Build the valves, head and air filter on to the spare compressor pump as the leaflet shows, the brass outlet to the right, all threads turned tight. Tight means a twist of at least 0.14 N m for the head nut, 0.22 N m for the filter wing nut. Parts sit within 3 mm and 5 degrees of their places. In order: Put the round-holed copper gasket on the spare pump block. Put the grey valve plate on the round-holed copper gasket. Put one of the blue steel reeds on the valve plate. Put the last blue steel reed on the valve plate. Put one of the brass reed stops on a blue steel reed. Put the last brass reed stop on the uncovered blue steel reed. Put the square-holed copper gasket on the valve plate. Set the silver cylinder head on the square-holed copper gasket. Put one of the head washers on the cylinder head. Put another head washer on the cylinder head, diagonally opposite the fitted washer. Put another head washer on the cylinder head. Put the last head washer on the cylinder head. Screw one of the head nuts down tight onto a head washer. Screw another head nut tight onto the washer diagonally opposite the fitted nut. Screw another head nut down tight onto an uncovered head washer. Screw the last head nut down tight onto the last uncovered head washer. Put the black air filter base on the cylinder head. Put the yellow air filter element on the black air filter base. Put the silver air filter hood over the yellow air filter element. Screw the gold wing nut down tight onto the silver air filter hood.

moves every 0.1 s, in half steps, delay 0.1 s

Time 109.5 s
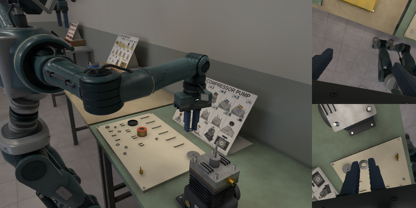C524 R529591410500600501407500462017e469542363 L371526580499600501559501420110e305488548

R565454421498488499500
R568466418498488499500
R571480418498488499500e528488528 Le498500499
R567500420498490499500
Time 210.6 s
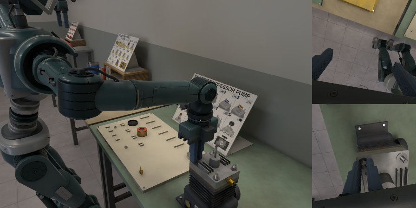C524 R529605389501600500587499550012e460541356 L371526580499600501559501420110e305488548

R500500500500616500500
R500500500501614503500
R500500500502614501500
R500500500500608500500
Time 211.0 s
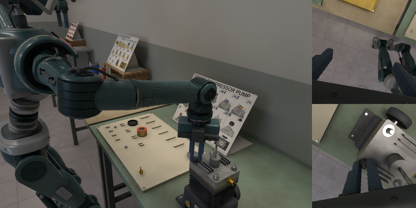C524 R529605389501600501595499470012e460541356 L371526580499600501559501420110e305488548

R500500500500570500500
hold
hold
R502500501500500500500
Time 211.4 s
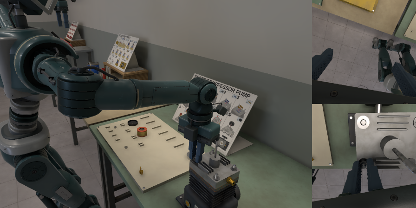C524 R528605389501600501568500427012e460540356 L371526580499600501559501420110e305488548

hold
R502500501500500500510
R500500500500500500505
R500500500
hold
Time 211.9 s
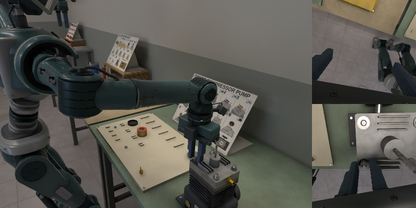C524 R529605389501600501568500427017e460540356 L371526580499600501559501420110e305488548

R501500498500498500500
R500492500500484500500
R500484500500464500500e499506497
R500486500500430500500e499504497
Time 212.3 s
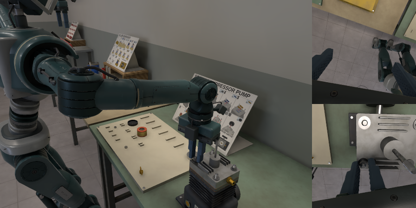C524 R529604389501600501571500430017e460540356 L371526580499600501559501420110e305488548

R500494500500402500500e499502497
R500500500500388500500
R500502500500386500500
R500500500500384500500
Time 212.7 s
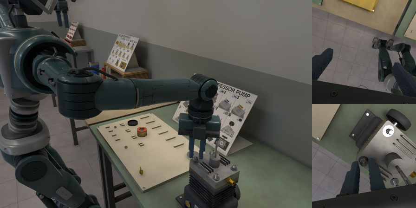C524 R529603389501600501600499494017e460541356 L371526580499600501559501420110e305488548

R500500500500384500500
R500500500501386498500
R500500500501386498500
R500500500500384500500
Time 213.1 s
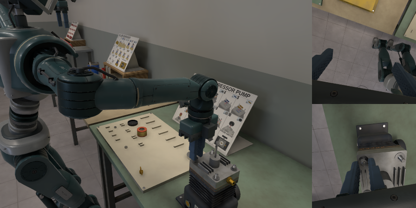C524 R529603389501600501579499562017e460540356 L371526580499600501559501420110e305488548

R500500500500384500500e501504498
R500500500500384500500
R500500500501386498500
R500500500500384500500
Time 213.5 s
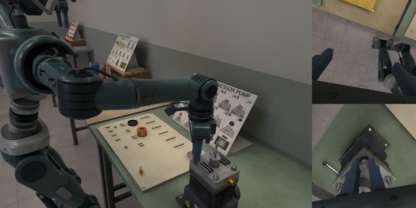C524 R529602389501600501498499600017e460541356 L371526580499600501559501420110e305489548

R500500500500384500500
R500500500500386500500
R500500500501384498500
R500500500501384498500
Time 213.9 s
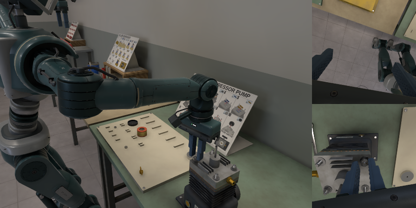C524 R529603389501600501425500567017e460540356 L371526580499600501559501420110e305488548

R500500500500386500500e501506498
R500500500500386500500
R502500501500384500500
R500500500500384500500
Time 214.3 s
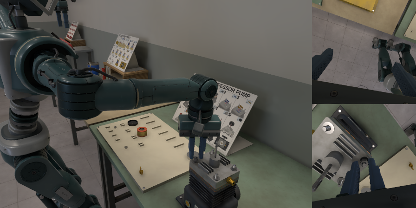C524 R529603389501600501400501490017e460541356 L371526580499600501559501420110e306489548

R500500500500384500500
R500500500500386500500
R500500500500390500500
R500508500500414500500
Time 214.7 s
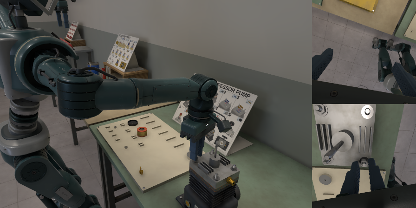C524 R529603389501600501439501421017e460541356 L371526580499600501559501420110e306489548

R500516500500444500500
R500514500500472500500
hold
hold
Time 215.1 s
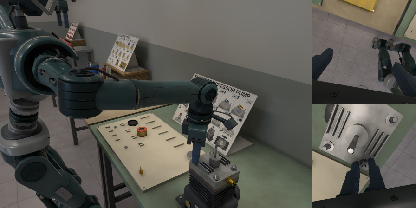C524 R529605389501600501471501404017e460541356 L371526580499600501559501420110e306489548

hold
R500500500500502500483
hold
R500500500500500500500
hold
